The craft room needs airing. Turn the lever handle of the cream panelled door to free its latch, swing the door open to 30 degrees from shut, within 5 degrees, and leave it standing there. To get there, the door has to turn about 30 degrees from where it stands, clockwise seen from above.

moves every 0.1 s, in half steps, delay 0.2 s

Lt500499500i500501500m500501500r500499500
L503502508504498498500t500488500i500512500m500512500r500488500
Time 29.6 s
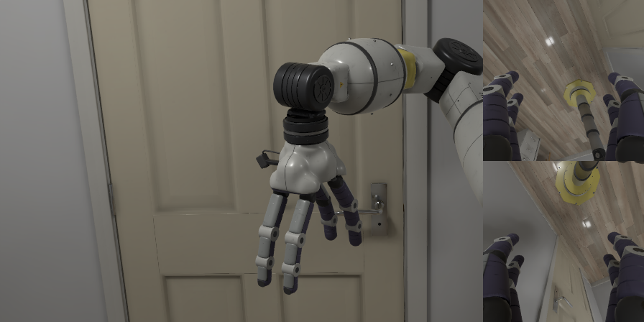C518 R657652663500600500439500421202t529383735i529616735m471616735r471384735e774580668 L524662609500600500561500579202t529617735i529383734m471383734r471617734e610594688

L506506524508496497500i500512500m500512500r500488500
L512512544516494493500t500490500i500511500m500511500r500489500
L519518564522492490500t500494500i500511500m500511500r500489500e513470488
L523522578529488488500t500495500i500511500m500511500r500489500e525434471
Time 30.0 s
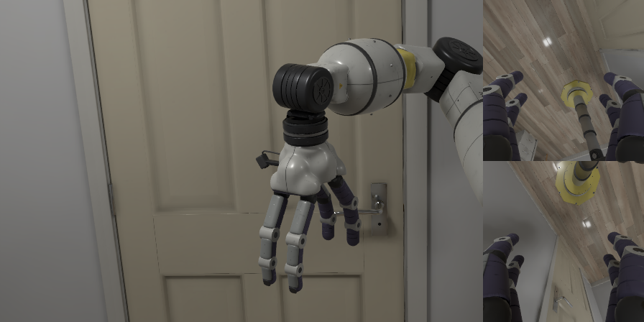C518 R657651663500600500439500421202t529383735i529616735m471616735r471384735e774580668 L525662611501600503560497580188t529607735i529393735m471393735r471607735e610594688

L525522585533488486500t500494500i500511500m500511500r500489500e522432471
L527522589536488486500t500493500i500511500m500511500r500489500e511446475
L527524594537488487500t500492500i500511500m500511500r500489500e504468483
L527524594537490487500t500492500i500511500m500511500r500489500e502474486
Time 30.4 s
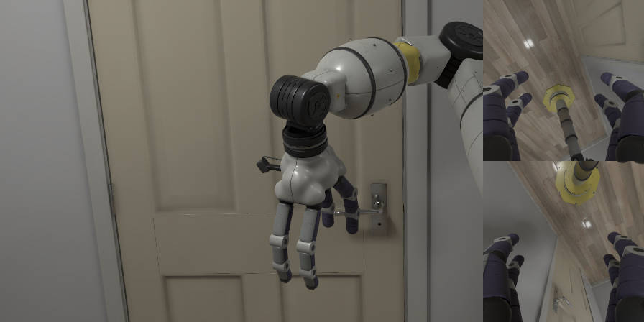C518 R657651663500600500439500421202t529383735i529616735m471616735r471384735e774581668 L530667629510597523552475582166t529598735i529407735m471407735r471593735e614585684

L528522593536490486500t500492500i500511500m500511500r500489500
L525520590537490484500t500492500i500512500m500512500r500489500
L525522593537492484500t500491500i500512500m500512500r500488500e490468481
L525522587536492486500t500491500i500512500m500512500r500488500e489438461
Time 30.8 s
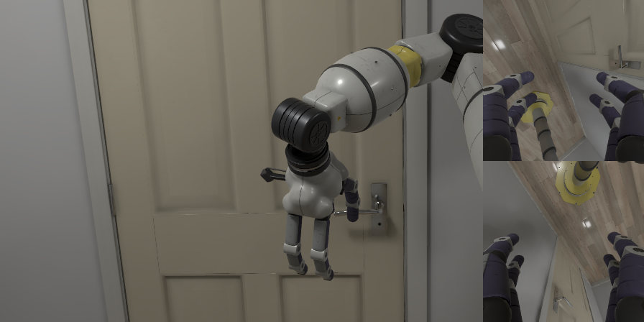C518 R657651663500600500439500421202t529383735i529616735m471616735r471384735e774580668 L536672650516587546542452577141t529588735i529421735m471421735r471579735e615580682

L528522587534492485500t500490500i500512500m500512500r500488500e486438459
L526520586534492485500t500490500i500512500m500512500r500488500e478456468
L525524587533492483500t500490500i500512500m500512500r500488500e466446457
L525526593533492483500t500490500i500512500m500512500r500488500e446416427
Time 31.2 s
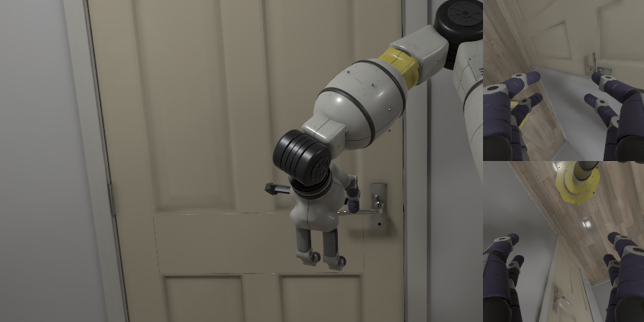C518 R657651663500600500439500421202t529383735i529616735m471616735r471384735e774580669 L542676669523572566531431565115t529576735i529435735m471435735r471565735e613571676

L527522592533494483500t500489500i500512500m500512500r500488500e427414416
L531522590533494483500t500488500i500512500m500512500r500488500e413436423
L528526590530494484500t500488500i500512500m500512500r500488500e419476454
L528526584527494484500t500488500i500512500m500512500r500487500
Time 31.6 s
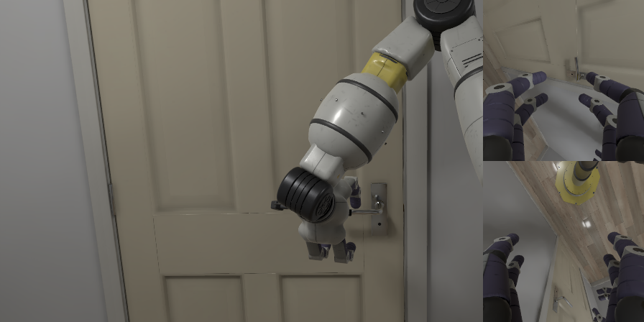C518 R657651663500600500439500421202t529383735i529616735m471616735r471384735e774581669 L547680689528551581519414548087t529562735i529450735m471450735r471551735e602558664

L522522572523494485500t500487500i500511500m500511500r500489500
L520516557519496487500t500487500i500506500m500506500r500494500
L514514541515496489500t500487500i500504500m500504500r500497500
L509510526508498494500t500497499i500505499m500505499r500495499
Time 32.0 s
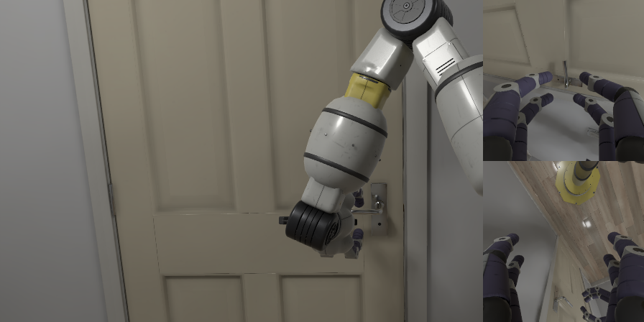C518 R657651663500600500439500421202t529383735i529616735m471616735r471384735e774580668 L553684706531532590507405531058t529547735i529464735m471464735r471536735e586558659

L505504512504498498500t500492497i500515496m500515496r500485496
Lt500497499i500503499m500503499r500497499
Lt500491499i500507498m500507498r500492498
Lt500503501i500492502m500492502r500508502
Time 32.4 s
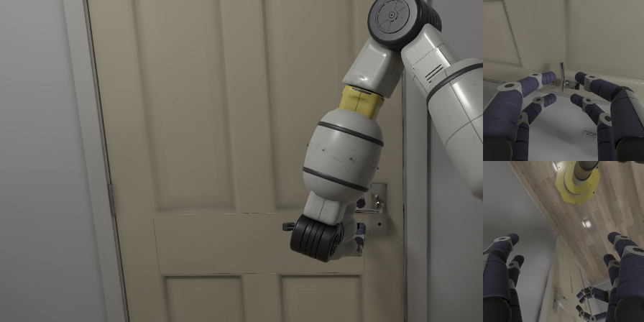C518 R657651663500600500439500421202t529383735i529616735m471616735r471384735e774580668 L554685711531525592503403525038t529536733i529473733m471473733r471527733e580561659

L500502506t500498501i500501502m500501502r500499502
L504506520t500498501r500499502
L511512536t500497501r500496501
L515516550t500496500i500505500m500505500r500495500
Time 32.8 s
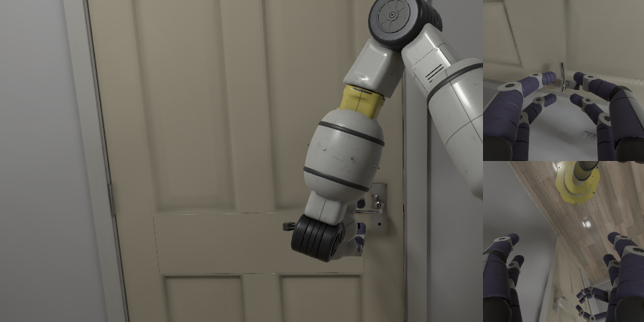C518 R657651663500600500439500421202t529383735i529616735m471616735r471384735e774580668 L554685711531525592503403526038t529534734i529471734m471471734r471529734e580561659

L517518554t500496500i500505500m500505500r500495500
L515516553t500495500i500505500m500505500r500494500
L513516546t500496500i500505500m500505500r500495500
L510512535t500496500i500505500m500505500r500494500
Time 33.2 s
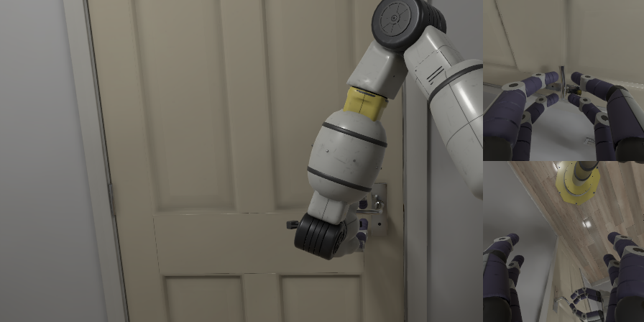C518 R657651663500600500439500421202t529383735i529616735m471616735r471384735e774580668 L557689721531525592503403525026t529528734i529477735m471477735r471523735e583563662

L506508524t500495500i500505500m500505500r500494500
Li500501500m500505500r500494500
Lt500496500m500505500r500499499
Lt500495500m500501500
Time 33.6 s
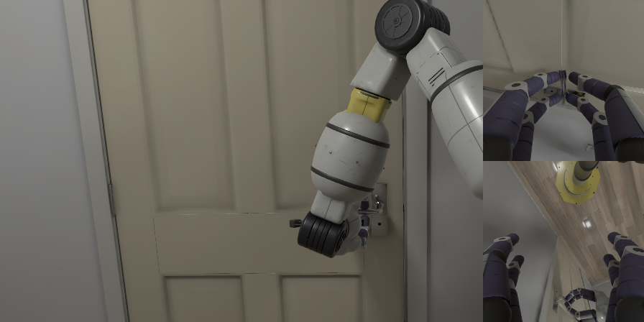C518 R657652663500600500439500421202t529383735i529616735m471616735r471384735e774580668 L559691728531525592503403525019t529524734i529479735m471482735r471519735e585564664

Li500501499m500500499
Lt500495500
Lt500498499i500507498m500507498r500493498
Lt500495497i500513495m500514495r500488495
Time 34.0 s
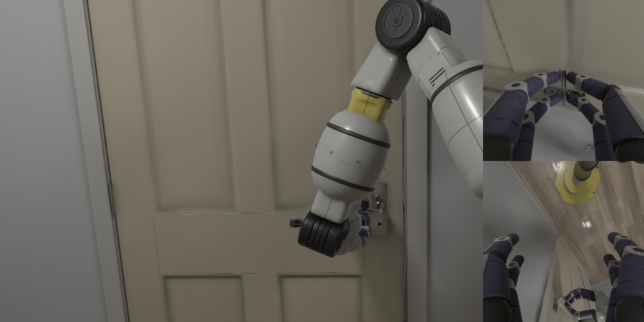C518 R657652663500600500439500421202t529383735i529616735m471616735r471384735e774580668 L559691728531525592503403526014t529518735i529479735m471483735r471520735e585564664

Lt500492495i500518493m500518493r500483493
Lt500491496
Lm500515494
L500502500498500496500t500486494i500523490m500523490r500476490
L500508500498498487500t500477489i500535483m500535482r500463482
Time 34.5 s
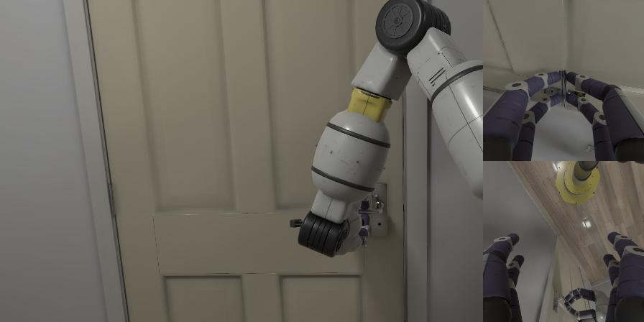C518 R657652663500600500439500421202t529383735i529616735m471616735r471384735e774581668 L559691728531525592503403526011t529518734i529481734m471485734r471519735e585564664

L500516500497498476500t500473487i500539480m500540479r500459479
L500524500496500468500m500540478
L500528500494500461500
L503528500494498458500
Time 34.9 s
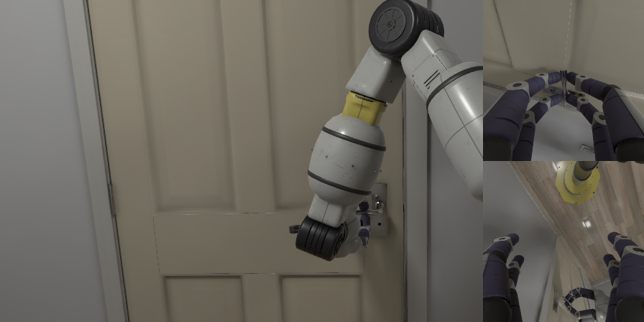C518 R657651663500600500439500421202t529383735i529616735m471616735r471384735e774580669 L559692728533523591492404527009t529518734i529483734m471485734r471518734e581565664

L506528500494498458500
L507528498493498459500
L510528498491500458500
L513528498492500457500
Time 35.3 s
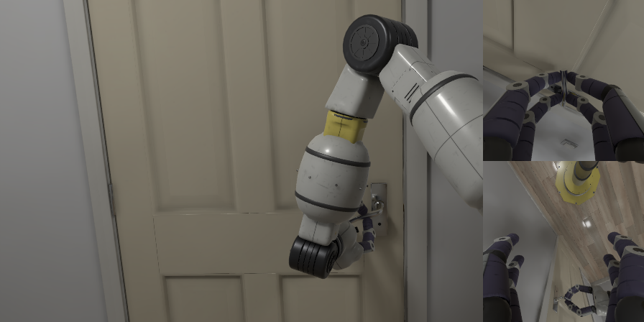C518 R657651663500600500439500421202t529383735i529616735m471616735r471384735e774580669 L560697728539515591466411530009t529518734i529484734m471485734r471518734e568572662

L513526498493500459500
L513522498493498465500
L510516495494500474500
L503510487495502485500
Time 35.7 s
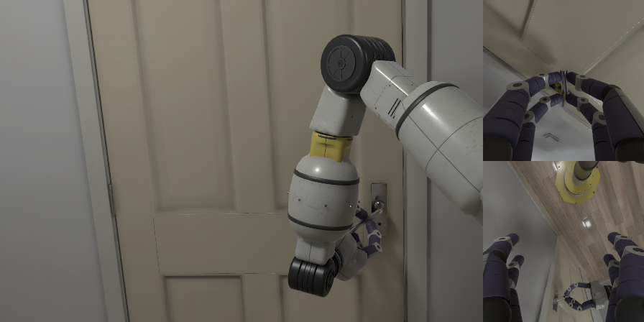C518 R657652663500600500439500421202t529383735i529616735m471616735r471384735e774580669 L562701728542507590443424533009t529518734i529484734m471485734r471517734e556580660

L497504476497504497500
L490498462499506507500t500472486i500536481
L482494450500510516500
L476488439502512525500e509478492
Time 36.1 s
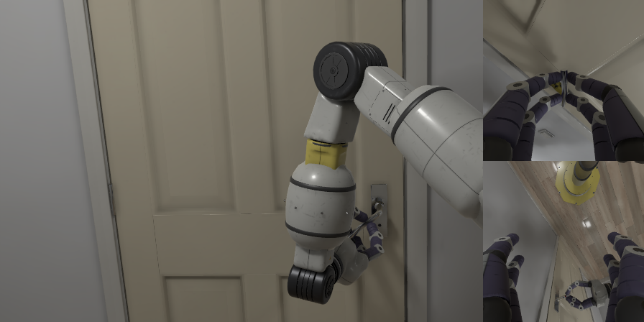C518 R657652663500600500439500421202t529383735i529616735m471616735r471384735e774581668 L562702725544506590439428534009t529519734i529484734m471485734r471518734e552583658

L470484434504512532500e491468468
L466482429507512535500e483466459
L465482427508514533500e484468460
L466482429507514532500e478466449
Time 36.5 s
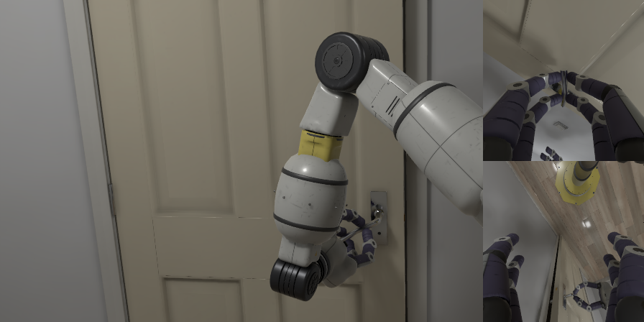C518 R657652664500600500439500421202t529383735i529616735m471616735r471384735e774581669 L557699713549512586458417536009t529518734i529484734m471485734r471517734e552578656

L465482430508514531500e479468453
L465484427508512528500e473472448
L465488427507512522500e467476440
L463490429506514518500e468486449
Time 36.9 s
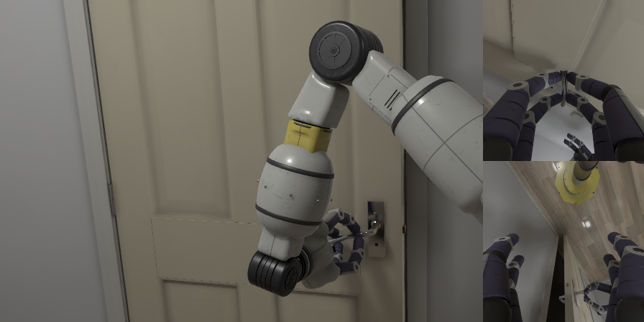C518 R657651663500600500439500421202t529383735i529616735m471616735r471384735e774581669 L550695698554519582482407533009t529518734i529484734m471486734r471518734e549571646

L462494431504514514500
L462494433504512511500e469500460
L462496433503512508500e456498441
L458498432503512505500e458504448
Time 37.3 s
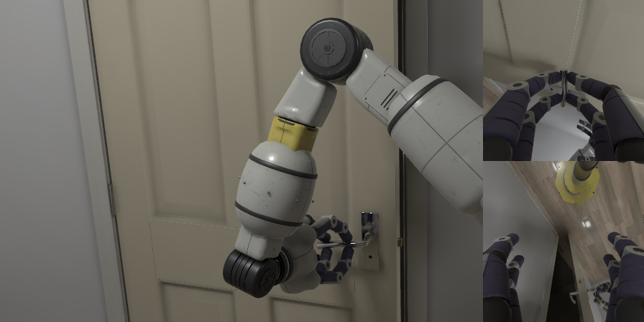C518 R657652663500600500439500421202t529383735i529616735m471616735r471384735e774581669 L542693684560523577497405530009t529518734i529484734m471485734r471518734e543568637

L456498431502512504500e465514467
L455500435502512504500e471520478
L456498438503512505500e473518482
L457498439503512505500e473520482
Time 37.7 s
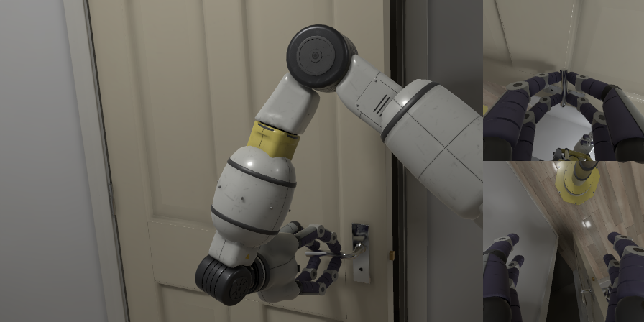C518 R657652663500600500439500421202t529383735i529616735m471616735r471384735e774581669 L533692670566523572504404527009t529518734i529484734m471485734r471517734e535569628

L458498445502510504500e474518481
L464498453502510504500
L472498462503508505500
L481498473503504505500
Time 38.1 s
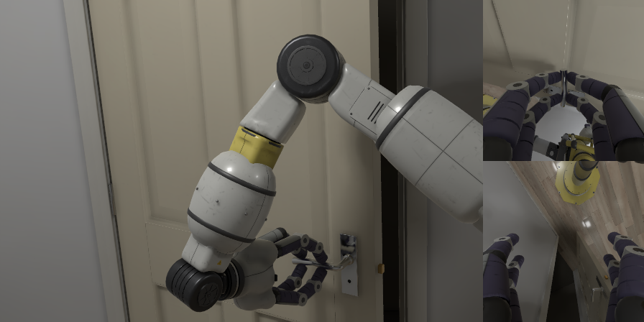C518 R657652663500600500439500421202t529383735i529616735m471616735r471384735e774581669 L524691658571524566510404525009t529518734i529484734m471485734r471518734e530573624

L490498481503502503500
hold
hold
hold
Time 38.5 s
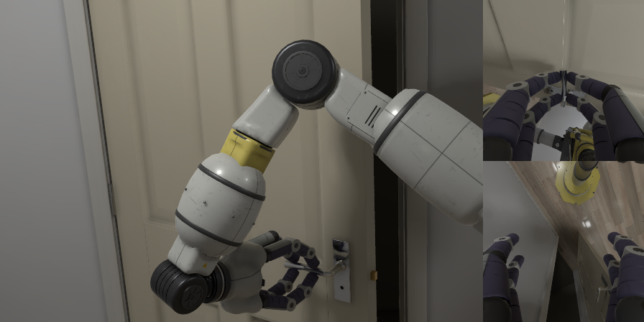C518 R657652664500600500439500421202t529383735i529616735m471616735r471384735e774581669 L520691654573525563514403522009t530518733i529483734m471486734r471518734e527576622

hold
L504498495t500483492i500523490m500525489r500475489
L502498494t500497499i500504499m500505499r500495499
L500498494t500502500i500499500m500498500r500501500
L497498492t500504500i500497500m500497500r500504500
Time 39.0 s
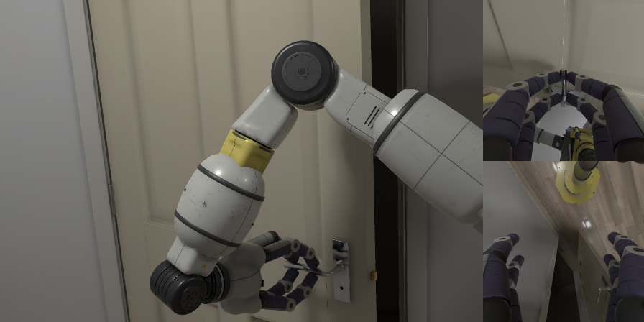C518 R657652664500600500439500421202t529383735i529616735m471616735r471384735e774581668 L520691653573525563514403522010t530518734i529483734m471485734r471518734e527576622

L492496488t500508499i500492499m500489499r500508499
L483492483t500522500i500478499m500475499r500521499
L470488474t500526501i500472500m500470500r500527500e487500473
L456484462t500519501m500478501r500521501e477494444
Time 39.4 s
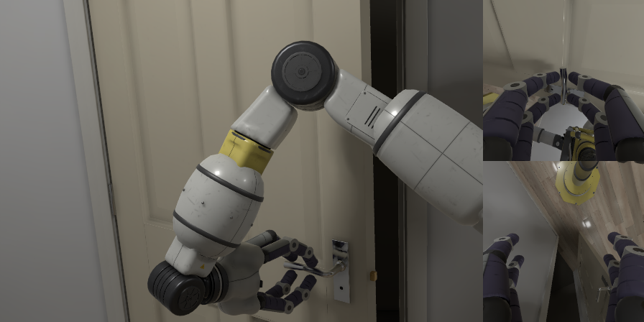C518 R657651663500600500439500421202t529383735i529616735m471616735r471384735e774581669 L519690652573525564514403522018t530523734i529479734m471481734r471522734e527576621

L444482452i500489500e473500440
L441480446i500497500m500497500e474510457
L447484454r500501500
L458486463
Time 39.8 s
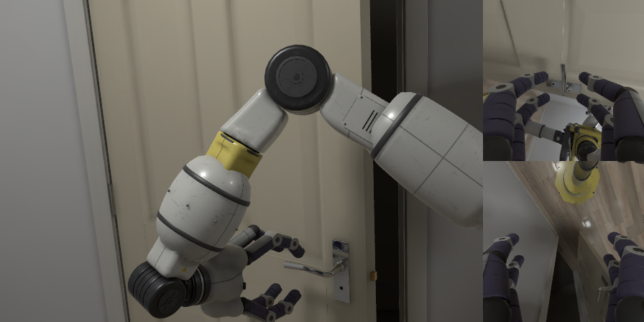C518 R657651663500600500439500421202t529383735i529616735m471616735r471384735e774581669 L509687643573525564514404522070t530548735i529452734m471453735r471547735e523576613

L470490474
L480494483
L492498493
hold
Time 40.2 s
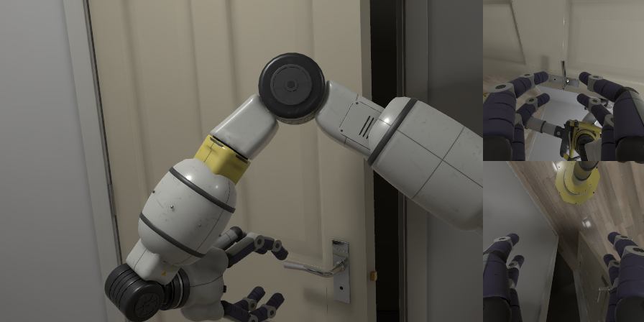C518 R657651663500600500439500421202t529383735i529616735m471616735r471384735e774581669 L501684636573526564514404522070t530548735i529452734m471452734r471548735e519579609

L500498500
hold
hold
hold
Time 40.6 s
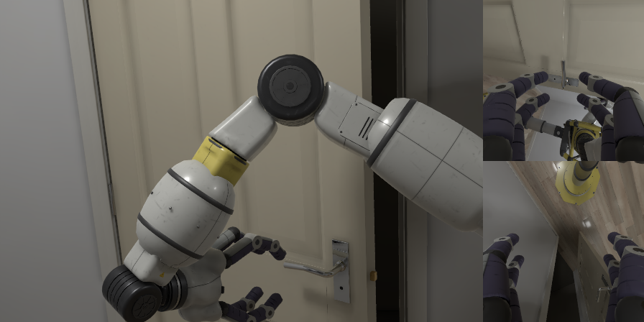C518 R657652663500600500439500421202t529383735i529616735m471616735r471384735e774581668 L501684635573525564514403522070t530548735i529452734m471452734r471548735e519579609

hold
hold
hold
hold
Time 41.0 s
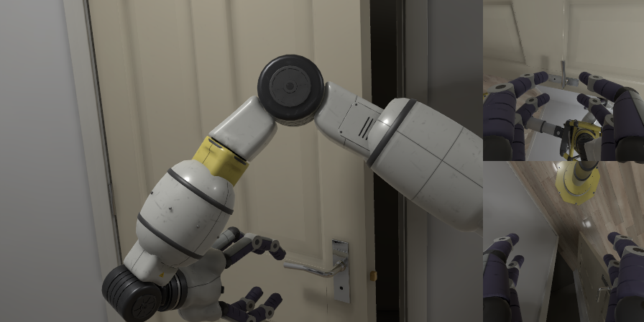C518 R657652663500600500439500421202t529383735i529616735m471616735r471384735e774581668 L501684635573525564514403522070t530548735i529452734m471452734r471548735e519579609

done
